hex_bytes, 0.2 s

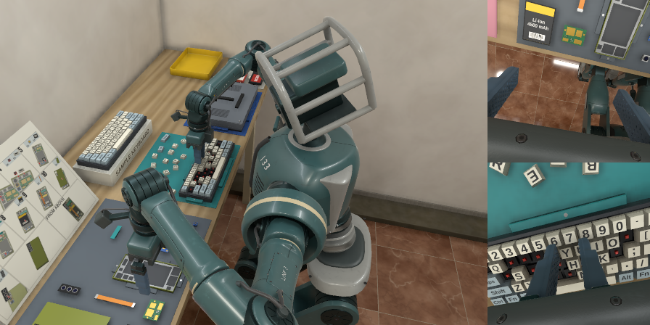R -111 834 1032, 0 100 0, 25 0 97, 24. L -148 682 495, 0 100 0, 22 0 98, 110. Base. Camera 887, 3 64 77, 100 -4 0

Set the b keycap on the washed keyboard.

9B88E781F801802915C4C800800800800800800000800800800
